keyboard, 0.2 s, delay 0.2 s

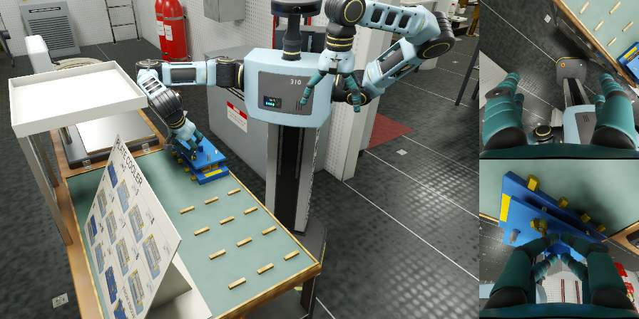R -172 601 964, 19 89 41, -90 0 43, 1, tips 19 -7 130, 19 10 131, -19 10 132, -19 -10 131. L 228 369 801, 0 100 0, -94 0 34, 112, tips 19 66 131, 19 -66 131, -19 -66 131, -19 66 131. Base. Camera 710, -1 56 83, 100 2 0

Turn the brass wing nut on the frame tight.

R> d14 f1 s16 z3 thumb 0 -1 0 L> d1
